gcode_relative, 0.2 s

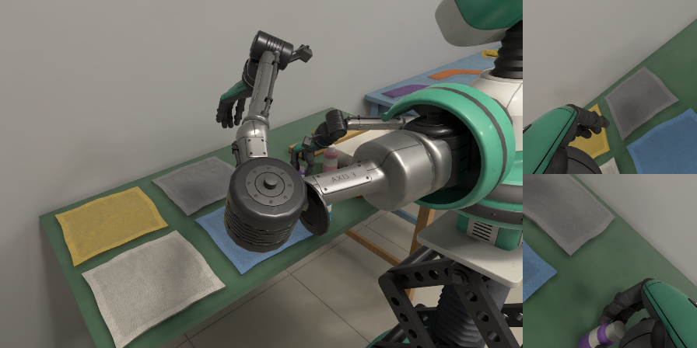R 532 17 56, 0 1 -100, 100 8 0, 18, tips 15 30 125, 24 63 126, 6 62 125, -10 40 60, -21 40 54. L 427 289 331, 0 0 -100, -100 0 0, 96, tips 15 12 123, 21 -106 124, 4 -106 125, -13 -107 122, -28 -104 102. Base. Camera -214 737 694, 68 -51 -53, -62 -79 -4

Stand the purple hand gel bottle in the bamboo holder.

T1 G91 G1 X0.0 Y0.2 Z7.0 A0.0 B0.0 C0.0 S2.5
T1 M100 (index) -0.7 -1.2 -0.9
T1 M100 (middle) 0.1 -0.9 -0.4
T1 M100 (ring) 0.1 0.9 -1.4
T1 M100 (little) -0.2 0.5 -1.2
